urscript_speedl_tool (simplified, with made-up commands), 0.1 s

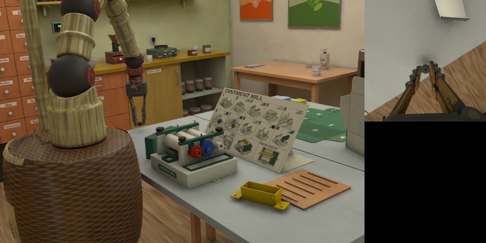R -222 494 1767, 0 100 1, -100 0 -2, 21. Base. Camera 1254, -2 28 96, 100 6 0

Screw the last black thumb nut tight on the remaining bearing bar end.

speedl(in_tool([0.133, -0.066, -0.103, 0.00, -0.02, -0.69]), a=5)
rq_move(235)
set_base([0.000, 0.000, 0.00])
